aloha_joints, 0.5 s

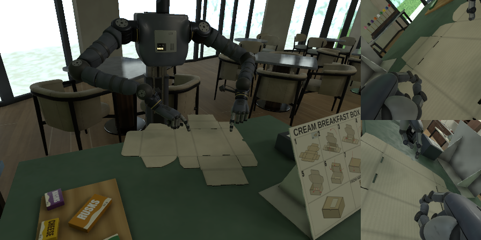R joints 54 44 -81 103 53 -33 8, 511 -67 823, 12 13 -98, 56 81 17, 0, tips 33 78 94, 29 109 121, 5 41 64, -10 37 59, -22 37 55. L joints 36 58 -59 103 52 -32 10, 539 229 818, 16 -9 -98, -81 56 -18, 0, tips 32 -78 94, 28 -110 121, 5 -40 64, -10 -37 59, -22 -37 54. Torso joints 709. Base. Camera 1348 -348 1311, -84 31 -44, 33 94 3
[0.622, 1.015, -1.034, 1.789, 0.906, -0.552, 0.180, 0.00, 0.032, -0.078, 0.094, 0.028, -0.110, 0.121, 0.005, -0.040, 0.064, -0.010, -0.037, 0.059, -0.022, -0.037, 0.054, 0.938, 0.764, -1.418, 1.795, 0.934, -0.575, 0.144, 0.00, 0.033, 0.078, 0.094, 0.029, 0.109, 0.121, 0.005, 0.041, 0.064, -0.010, 0.037, 0.059, -0.022, 0.037, 0.055, 0.709, 0.000, 0.000, 0.000]

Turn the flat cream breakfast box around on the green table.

[0.713, 0.684, -0.947, 1.468, 0.663, -0.623, 0.342, 0.00, 0.033, -0.078, 0.094, 0.028, -0.110, 0.121, 0.005, -0.040, 0.064, -0.010, -0.038, 0.059, -0.022, -0.037, 0.055, 0.914, 0.805, -1.476, 2.092, 0.882, -0.725, 0.138, 0.00, 0.033, 0.078, 0.095, 0.029, 0.109, 0.121, 0.005, 0.041, 0.063, -0.010, 0.038, 0.059, -0.021, 0.037, 0.055, 0.708, 0.000, 0.000, 0.000]
